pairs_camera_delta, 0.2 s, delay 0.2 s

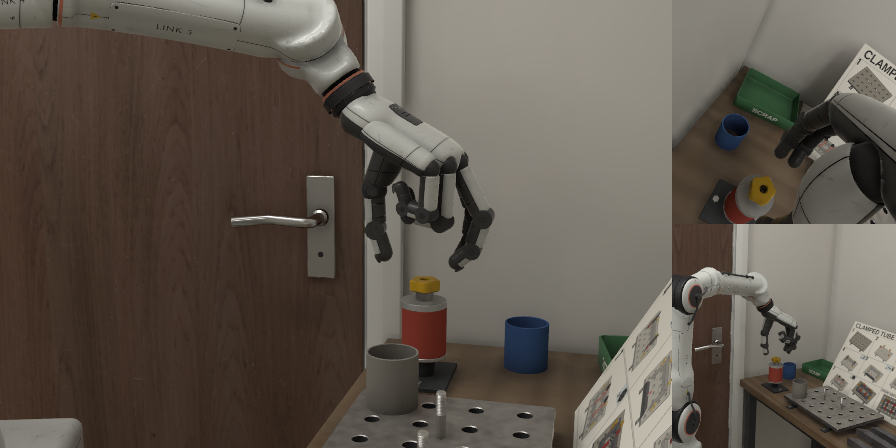R 104 30 1059, 2 97 24, 94 6 -33, 72, tips 21 19 177, 34 113 178, 9 113 178, -14 57 94, -30 56 84. Camera 388, -1 -98 -18

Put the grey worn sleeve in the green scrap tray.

position x=-18 y=-4 z=-31 rotation rx=+7.8 ry=+14.4 rz=-1.2 grip=-1 thumb thumb_x=-1 thumb_y=-1 thumb_z=+0 index index_x=+0 index_y=+1 index_z=+0 middle middle_x=+0 middle_y=+0 middle_z=+0 little little_x=+0 little_y=+0 little_z=+0
